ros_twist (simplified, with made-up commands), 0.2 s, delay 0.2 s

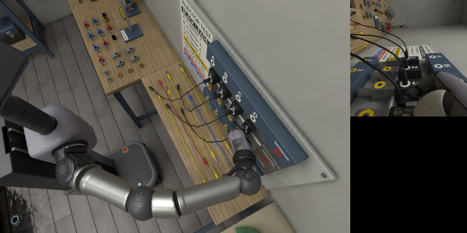R 625 -307 1128, 61 30 -74, -2 93 36, 2, tips 13 29 104, 15 50 105, 6 37 53, -8 37 47. Base. Camera 375 -426 1819, 10 38 -92, 89 -45 -8

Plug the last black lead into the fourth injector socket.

twist: {linear: {x: 0.007, y: 0.001, z: 0.000}, angular: {x: -0.73, y: 0.01, z: 0.01}}
gripper: {position: 0.000}
thumb: {thumb_x: 0.000, thumb_y: 0.000, thumb_z: 0.000}
index: {index_x: 0.000, index_y: 0.000, index_z: 0.000}
middle: {middle_x: 0.000, middle_y: 0.000, middle_z: 0.000}
ring: {ring_x: 0.000, ring_y: 0.000, ring_z: 0.000}
cmd_vel: {linear: {x: 0.000, y: 0.000}, angular: {z: 0.00}}
